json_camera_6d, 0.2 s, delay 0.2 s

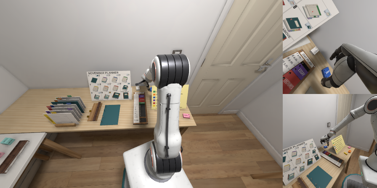R 59 -86 992, 22 56 80, -28 -75 60, 60, tips 21 10 177, 21 122 178, 8 62 105, -14 57 94, -31 56 85. Base. Camera 782, 0 -69 -73
{"arm": {"position": [0.059, -0.086, 0.992], "rotation": [-0.933, 0.360, 0.009, -0.283, -0.750, 0.598], "gripper": 0.060, "thumb": [0.021, 0.010, 0.177], "index": [0.021, 0.122, 0.178], "middle": [0.008, 0.062, 0.105], "ring": [-0.014, 0.057, 0.094], "little": [-0.031, 0.056, 0.085]}, "base": [0.000, 0.000, 0.000]}

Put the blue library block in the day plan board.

{"arm": {"position": [0.112, -0.100, 1.045], "rotation": [-0.964, -0.091, 0.249, 0.234, -0.733, 0.639], "gripper": 0.061, "thumb": [0.021, 0.010, 0.177], "index": [0.021, 0.122, 0.178], "middle": [0.008, 0.062, 0.105], "ring": [-0.014, 0.057, 0.094], "little": [-0.030, 0.056, 0.085]}, "base": [0.000, 0.000, 0.000]}
